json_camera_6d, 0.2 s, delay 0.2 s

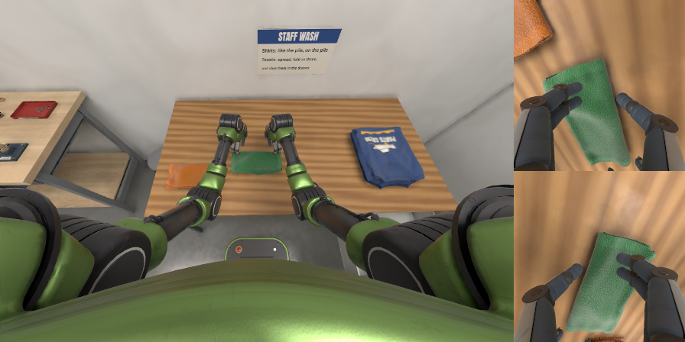R 88 -126 934, 6 56 82, 40 74 -54, 49, tips 0 -33 146, 12 32 147, -12 32 147. L -93 -127 934, -6 56 82, 40 -74 54, 49, tips 0 34 145, 12 -33 147, -12 -33 147. Base. Head 0 63. Camera 1663, 0 -45 -89
{"right": {"position": [0.088, -0.126, 0.934], "rotation": [0.914, -0.362, 0.184, 0.402, 0.742, -0.536], "gripper": 0.049, "thumb": [0.000, -0.033, 0.146], "index": [0.012, 0.032, 0.147], "middle": [-0.012, 0.032, 0.147]}, "left": {"position": [-0.093, -0.127, 0.934], "rotation": [-0.913, -0.365, 0.182, 0.403, -0.740, 0.538], "gripper": 0.049, "thumb": [0.000, 0.034, 0.145], "index": [0.012, -0.033, 0.147], "middle": [-0.012, -0.033, 0.147]}, "base": [0.000, 0.000, 0.000], "head": [-0.002, 1.099]}

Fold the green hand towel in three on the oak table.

{"right": {"position": [0.087, -0.107, 0.964], "rotation": [0.918, -0.353, 0.180, 0.393, 0.745, -0.539], "gripper": 0.049, "thumb": [0.000, -0.034, 0.146], "index": [0.012, 0.032, 0.147], "middle": [-0.012, 0.032, 0.147]}, "left": {"position": [-0.096, -0.109, 0.965], "rotation": [-0.910, -0.372, 0.186, 0.411, -0.737, 0.537], "gripper": 0.050, "thumb": [0.000, 0.034, 0.145], "index": [0.012, -0.032, 0.147], "middle": [-0.012, -0.032, 0.147]}, "base": [0.000, 0.000, 0.000], "head": [-0.002, 1.099]}
